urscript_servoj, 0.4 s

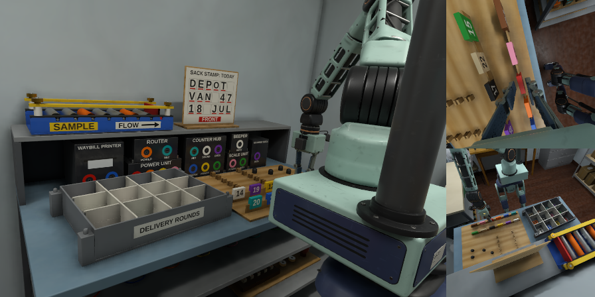R joints 66 45 29 111 -37 34 -102, 363 -314 846, 0 0 -100, -100 2 0, 28. Torso joints 392. Base. Camera -196 522 1171, 75 -62 -23, -62 -78 9
servoj([1.1542, 0.7779, 0.4977, 1.9364, -0.6503, 0.5895, -1.7737])
rq_move(204)
set_torso([0.392])
set_base([0.000, 0.000, 0.0000])

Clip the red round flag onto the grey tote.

servoj([1.1395, 0.7988, 0.4776, 1.9357, -0.6668, 0.5655, -1.7589])
set_base([0.000, 0.000, -0.0001])
